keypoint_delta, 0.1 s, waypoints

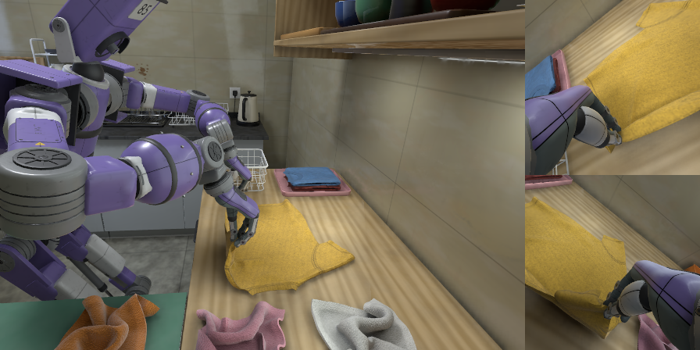R -47 415 614, -15 99 -3, 98 16 15, 0, tips 15 42 126, 23 53 126, 3 52 127, -13 47 122. L -81 465 932, -28 96 -4, -95 -29 -13, 0, tips 16 -40 126, 21 -54 126, 4 -53 126, -12 -47 122. Base. Camera 528, 1 38 92, 100 -4 0

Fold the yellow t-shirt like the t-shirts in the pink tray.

R546506506490497497490499498t502528489i497485494m501490495r500501500 L528505504482492498481495498t501483494i499510497m500505498r500500500 B500500500
